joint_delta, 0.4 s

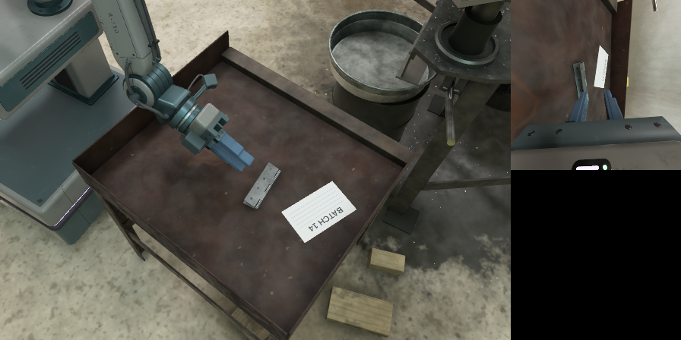R joints -110 60 -16 108 5 -46 103, 3 658 65, 0 88 -47, 0 47 88, 28. Torso joints 243. Camera 362 885 747, -45 -25 -86, -50 87 1

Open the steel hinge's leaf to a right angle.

R503528505467513504495500
